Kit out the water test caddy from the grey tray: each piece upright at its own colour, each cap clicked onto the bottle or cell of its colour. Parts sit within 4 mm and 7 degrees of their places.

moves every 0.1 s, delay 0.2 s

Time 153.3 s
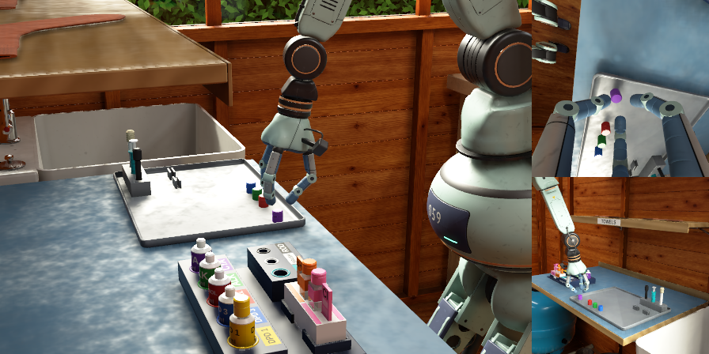C519 R503616566481598494402481494032t500476646i521512647m479512646e557479577

hold
R500504500
R500509500
R500513500
R500514500
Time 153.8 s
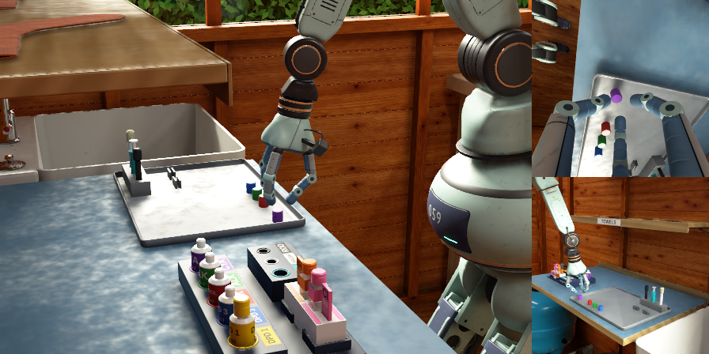C519 R503617566481598494402481494032t500476646i521512647m479512646e555480576

R500513500
R500511500500501501500
R500506500
R500502500500500500500
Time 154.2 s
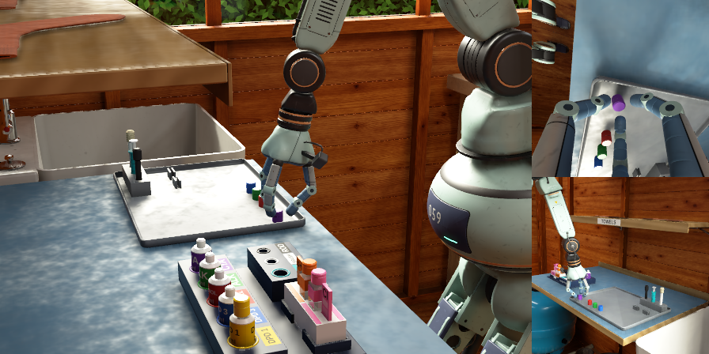C519 R503623566481598494402481495032t500476646i521512647m479512646e551483575

hold
hold
Rt500504500i496497500m504498500
hold
Rt500504500i496497500m504498500
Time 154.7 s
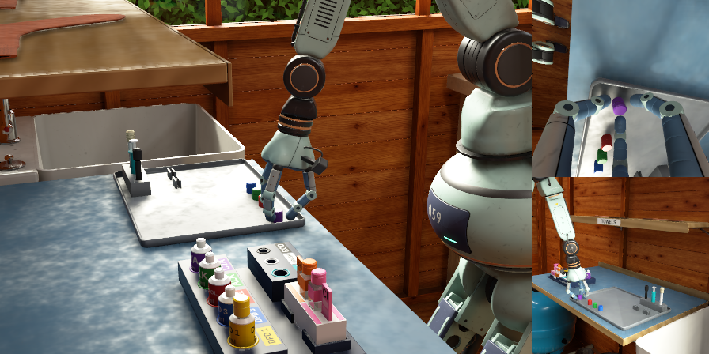C519 R503624566481598494402480495031t500477646i521512647m480512646e550483575

Rt500504500i495498500m504498500
Rt500504500i495498500m504498500
Rt500504500i495498500m504498500
Rt500504500i495497500m504498500
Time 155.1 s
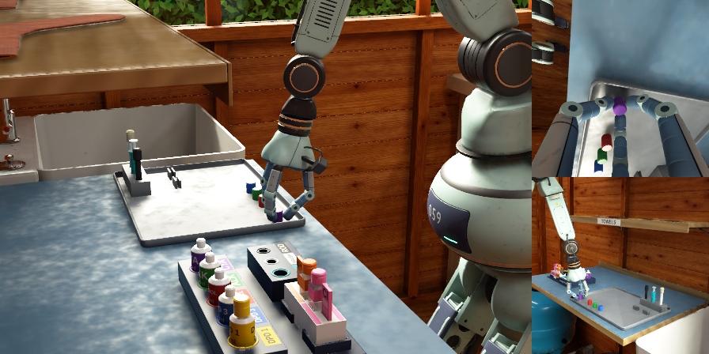C519 R503624566481598494402480495019t500482646i515509647m484509646e550483575

Rt500501500i497498499m502499499
Rt500506497i491494494m508495495
Rt500510494i485491490m514492491
Rt500512494i484491490m516491491
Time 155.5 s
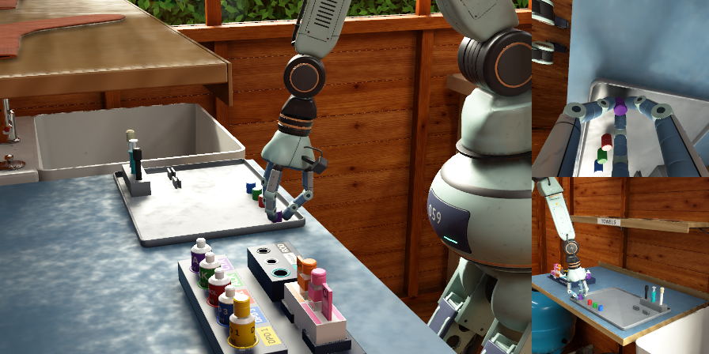C519 R503624566481598494402480495016t500483647i513508647m486508646e550483575

Rt500512494
Ri485492491
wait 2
R499490497
R497480492
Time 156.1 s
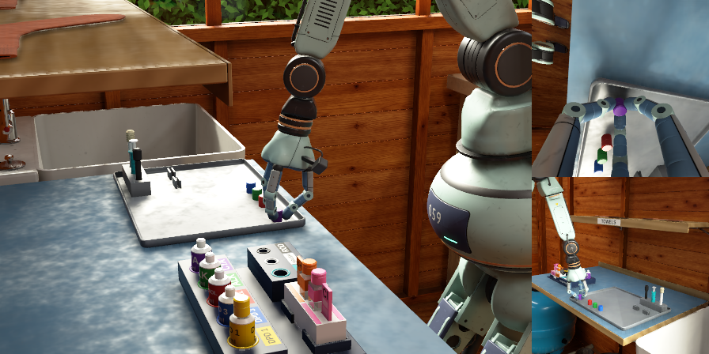C519 R503624566481598494402480495014t500484646i512507646m487507646e550483575

R491476480
R485477467500500499500
R480481456501500498500
R477484451
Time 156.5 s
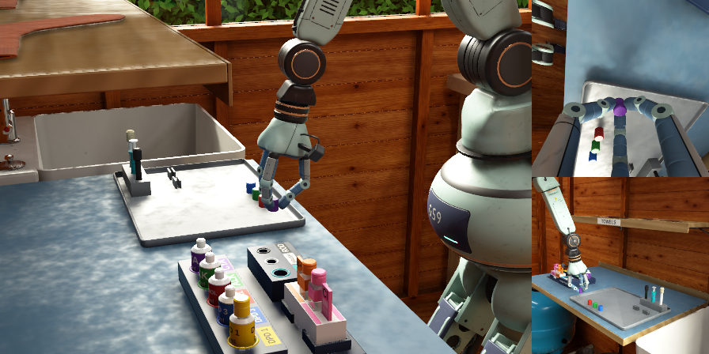C519 R499614558481598494402481495014t500484646i512507646m487507646e556480573

R476486448500500499500
R477486448500500499500
R477486448500500499500
R477486448500500499500
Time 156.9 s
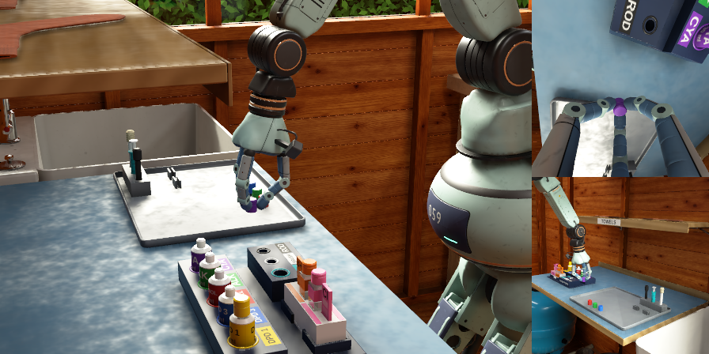C519 R489608536483599496402483495014t500484646i512507646m487507646e554483565

R477487449500500499500
R479488453500500499500
R481490458500500499500
R484493464
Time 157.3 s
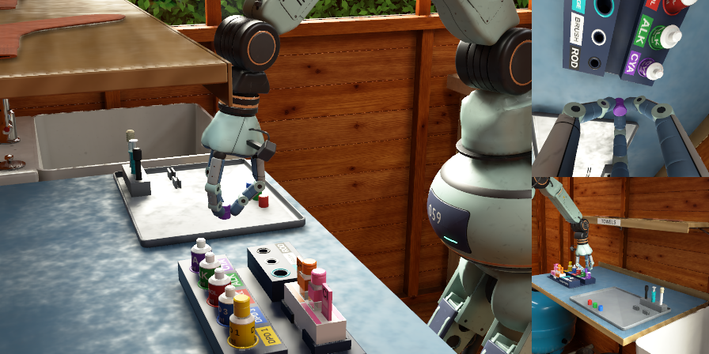C519 R479602514485599497401485495014t500484646i512507646m487507646e549491555

R488500473500500500500
R492506483
R496506491
Ri486491492m515493492
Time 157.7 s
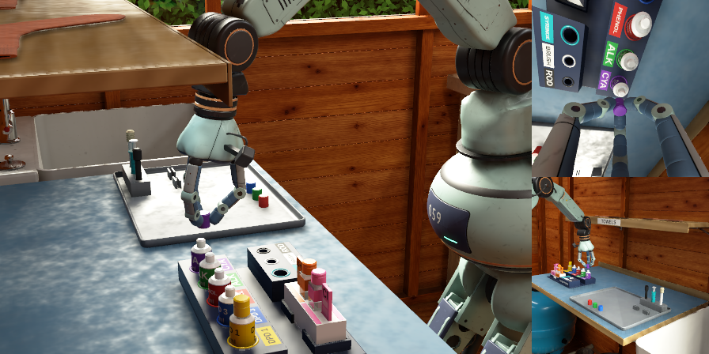C519 R473602502486599498401486495014t500484646i512507646m487507646e544498548

hold
hold
R500503500
R499506500501500500500
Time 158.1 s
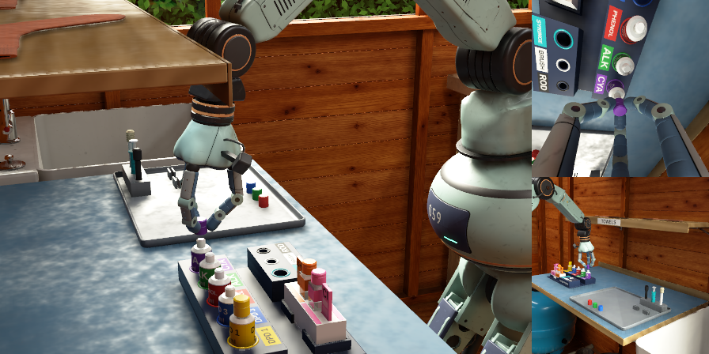C519 R473602501486599497401486495014t500484646i513507646m487507646e544499548

R499507500
R500507500
R501508500
R500509500
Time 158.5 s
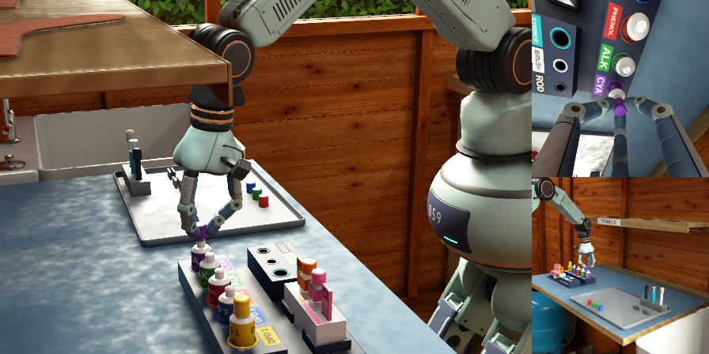C519 R473605501486599498401486494014t500484646i513507646m487507646e543500547

R500506500
hold
hold
Rt500506497i492496496m507496496
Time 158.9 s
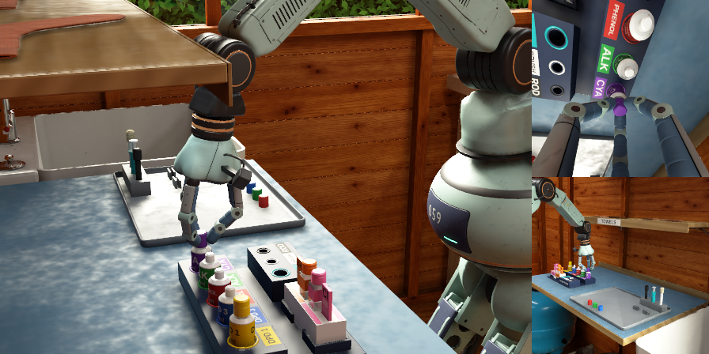C519 R473607501486599498401486494014t500484646i513507646m487507646e543501546

R500499500t500499500i499500500m501500500
Rt500498500i502501500m498501500
R500497500t500496500i504502500m497502500
R500490500t500494500i507504500m494503500
R500484502m495503500
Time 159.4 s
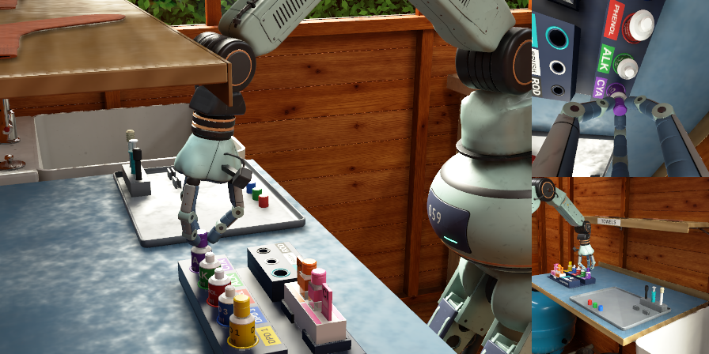C519 R473607501486599498401486494018t500482646i514508647m485508646e543501546

R502484512
R504488525
R506496539499500500500
R508503550
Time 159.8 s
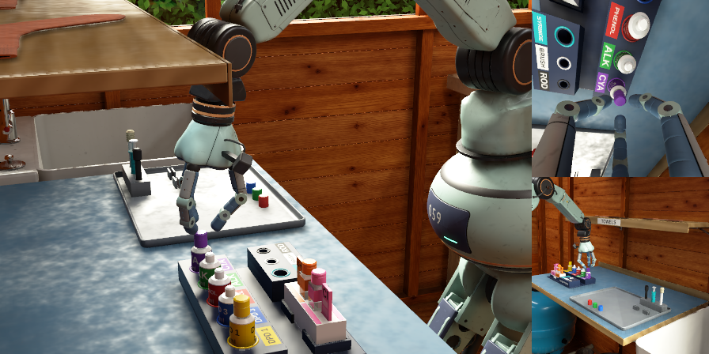C519 R474601505486599498401486494030t500477646i520511647m480511646e546496550

R509507556500500501500
R509507558500500501500
R509507558
R509508558500500500500
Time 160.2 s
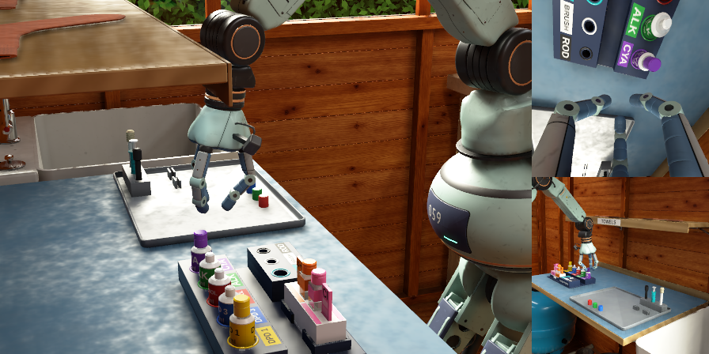C519 R477602527485599497401484494031t500476646i521512647m480511646e549487562

R509508558500500501500
R510507559500500501500
R510507558
R509508557500500500500
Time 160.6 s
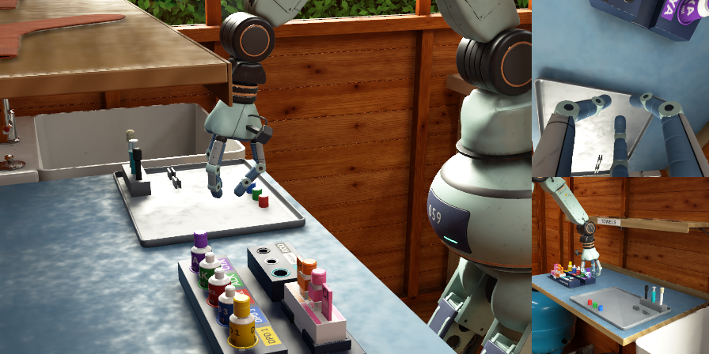C519 R481605552483598496402483495031t500476646i521512647m480511646e552482573

R509507557500500501500
R509507558500500501500
R510508558
R509508555500500501500
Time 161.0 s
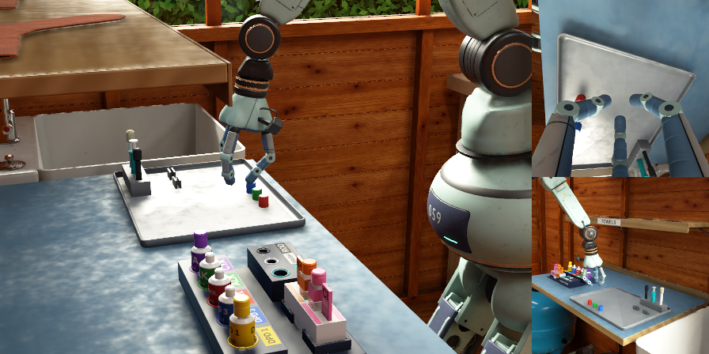C519 R486608577482598495402482495031t500476646i521512647m480511646e553480583

R507507546
R506508538
R505511528
R503513518
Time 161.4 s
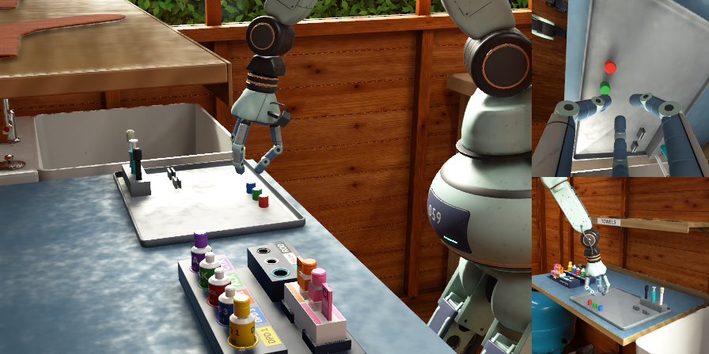C519 R489612600481598494402481495031t500476646i521512647m480511646e552481592

R501509508
R500503502
hold
hold
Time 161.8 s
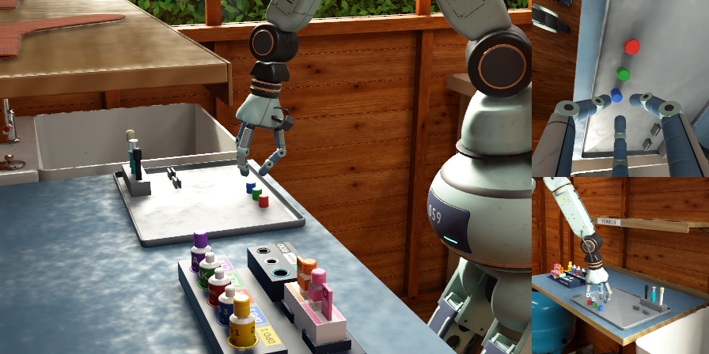C519 R490616606481598494402481495031t500476646i521512647m480511646e550483594

R500504500
R500509500
R499513500
R500515500
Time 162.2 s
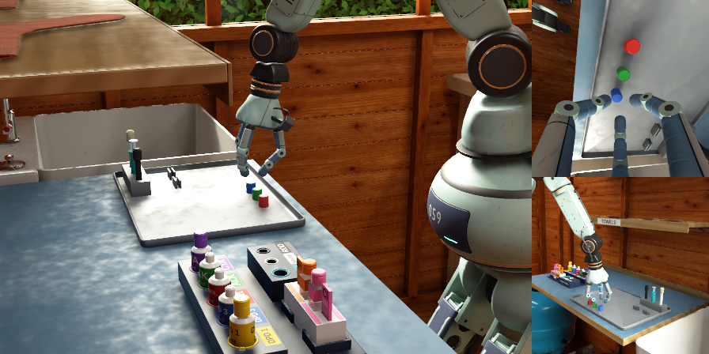C519 R490617606481598494402481495031t500476646i521512647m480511646e548484595

R500513500
R500511500
hold
R500502500
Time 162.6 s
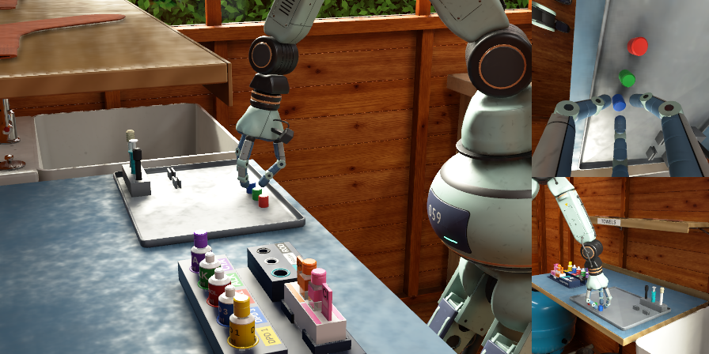C519 R490623606481598494402481495031t500476646i521512647m480511646e544487595

hold
hold
Rt500504501i495498500m503498501
hold
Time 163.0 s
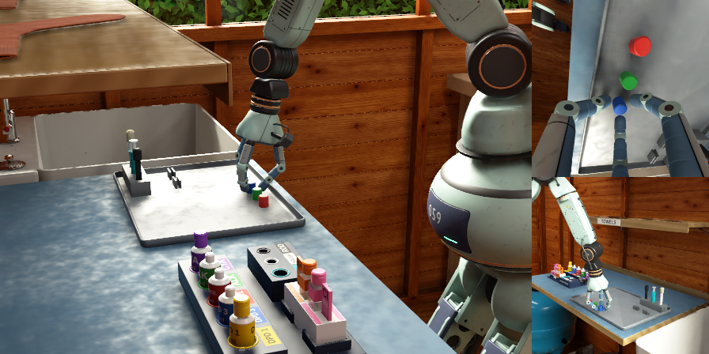C519 R490624606481598494402481495031t500476646i521512647m480511646e544487596

Rt500504500i495497500m504498500
Rt500506500i495497500m505497500
Rt500506500i495497500m505497500
Rt500505500i495497500m505498500
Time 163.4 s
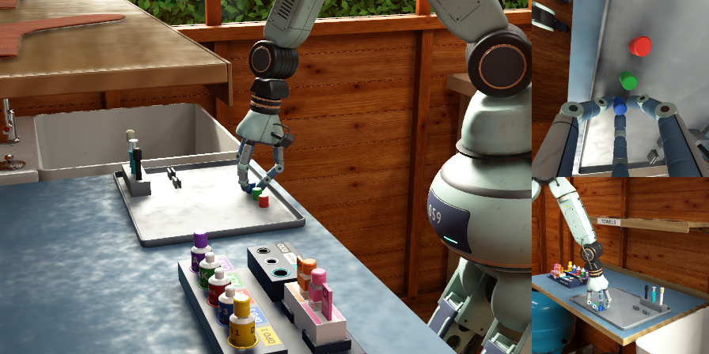C519 R490624606481598494402481495021t500482647i515509647m484509647e544487596

Rt500502499i498499499m502499499
Rt500506497i492495496m507496496
R500500500t500511494i486491491m513492492
Rt500514493i482489489m517490490
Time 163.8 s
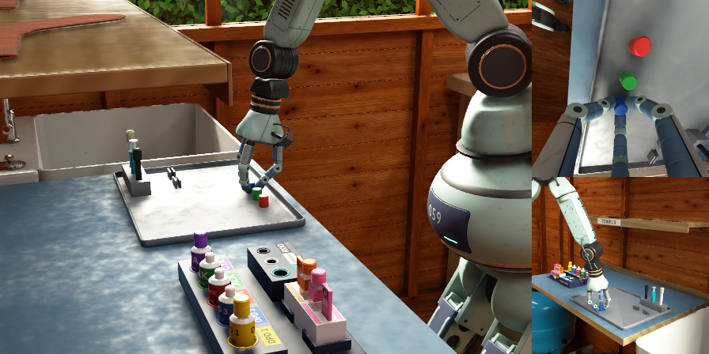C519 R490624606481598494402481495016t500484647i514509647m486508647e544487596

Rt500512494i485491491m514492492
Rt500509496i489492494m512494494
hold
hold
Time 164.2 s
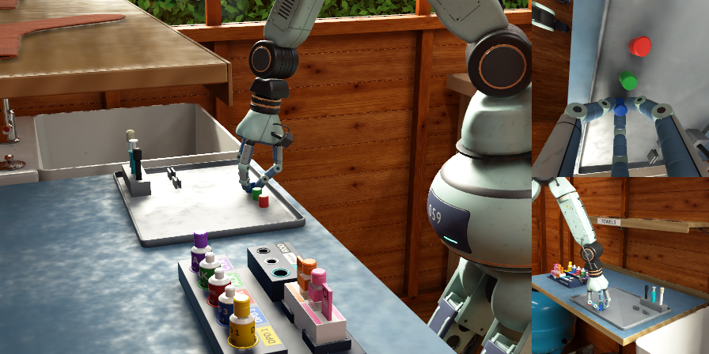C519 R490624606481598494402481495014t500485646i513508647m486507646e544487596

R500489498i488493493
R500478493
R500473478
R499475462
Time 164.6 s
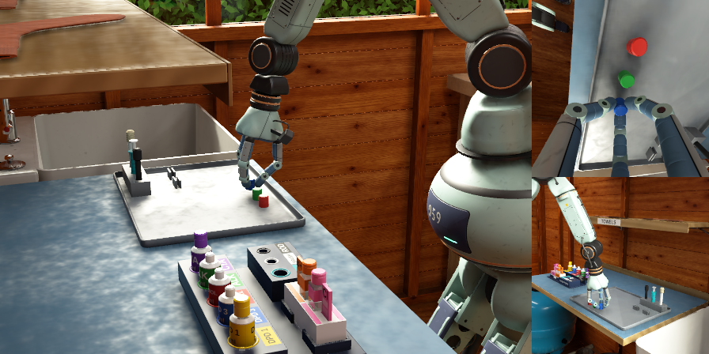C519 R490619605481598494402481495014t500485647i513508647m487507646e547485594

R498480449
R498487442i487492493
R498492439
R498493438t500511495i486491492m514493493
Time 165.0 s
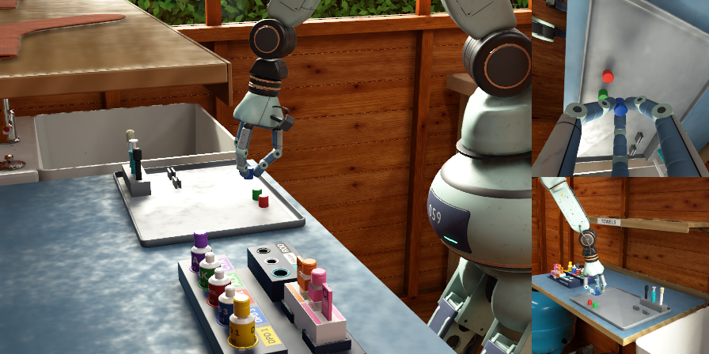C519 R490610585481598495402481495014t500485647i513508647m487507646e554480584

R498494439t500513494i484490491m515492492
R499494439499500499500i484489490m516492491
R498494439
R498495439
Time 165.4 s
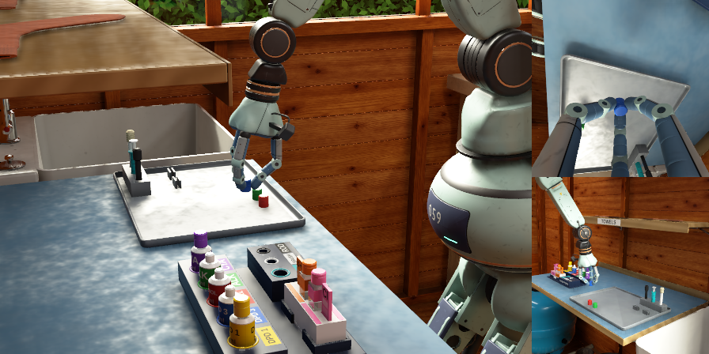C519 R489608558481598495402481494014t500485646i513508647m487507646e555480574

R499495439500500499500
R499494439
R498494439
R498495439
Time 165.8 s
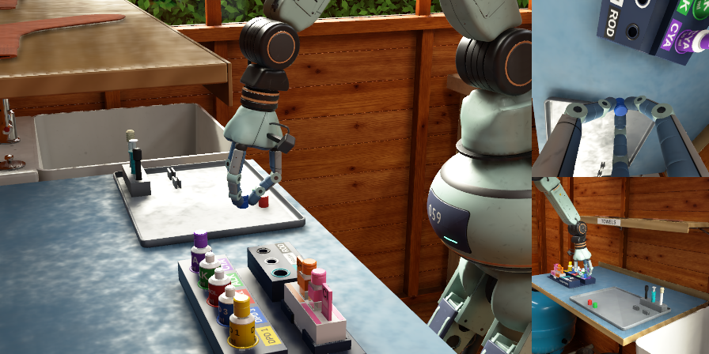C519 R488605531483598496402482494014t500485646i513508647m487507646e554483563

R498495439
R499494440
R499494438
R498494439
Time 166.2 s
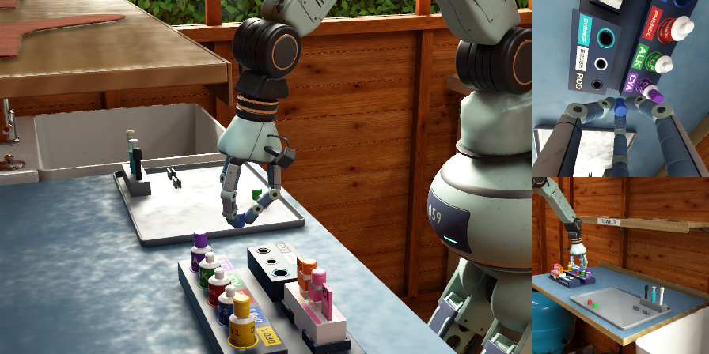C519 R487603504483598496402483494014t500485646i513508647m487507646e552490551

R498495441500500499500
R498495443
R499497450
R499499458
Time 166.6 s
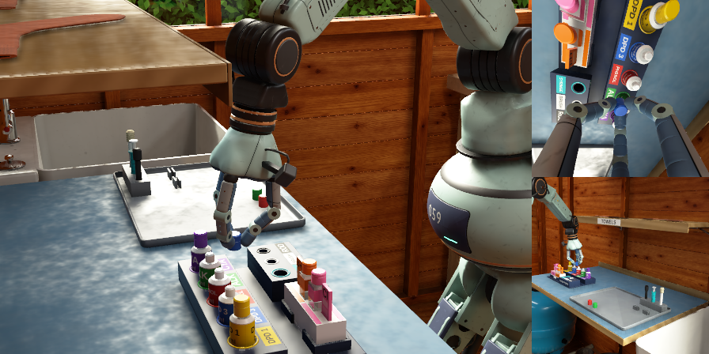C519 R486600478484599497401484495014t500485646i513508647m487507646e550501537

R499504469
R499508479
R499506490
hold
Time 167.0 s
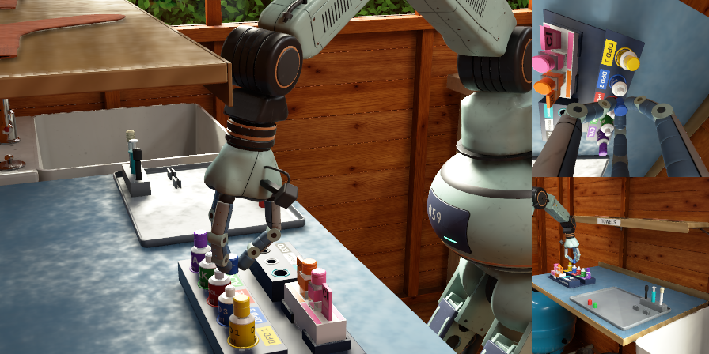C519 R486602463484599496401484495014t500485646i513508647m487507646e549511528

hold
R500503501499500499500
R499506501
R499507501
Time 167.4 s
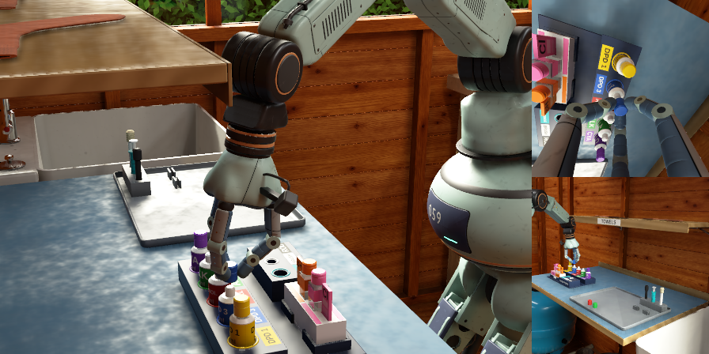C519 R486603463484599496401484495014t500485646i513508647m487507646e549512528

R500507500
R501508500
R500509500
Ri483490490m516491491
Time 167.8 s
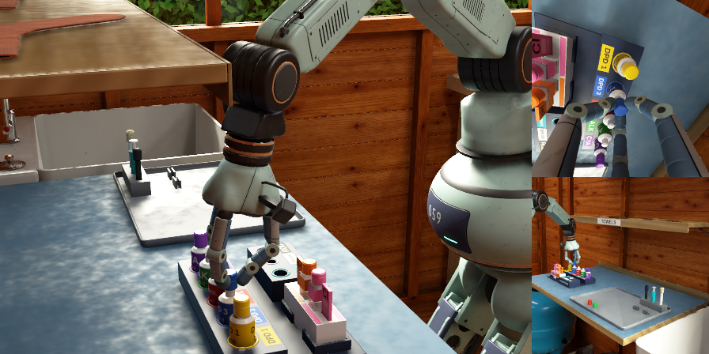C519 R485606463485599495401484495014t500485646i513508647m487507646e548513528

R500502500
hold
R500500500t500509495i488493493m511494494
R500500500500500499500t500507497i491494495m508495496
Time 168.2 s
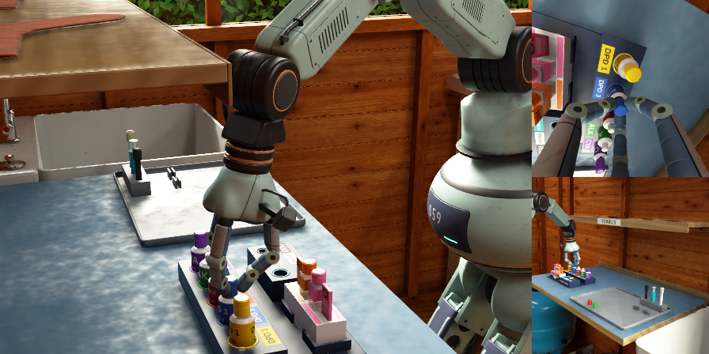C519 R485607463485599495401484495014t500485646i513508647m487507646e548513527

Rt500502499i497498499m503498499
R500499500t500499500i501500500m499501500
R500498500t500497500i503501500m498502500
R500497500t500496500i504502500m496502500
